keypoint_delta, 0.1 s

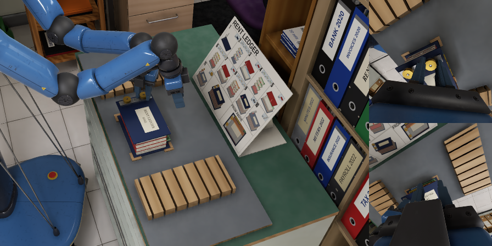R 36 1069 1031, 22 97 3, 9 1 -100, 34. L -85 1191 1165, 0 100 -1, 97 0 -25, 26. Base. Camera 1309, 4 75 66, 100 -5 0

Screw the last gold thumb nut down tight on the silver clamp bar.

R500500500 L500499500470501499529500503 B500500500
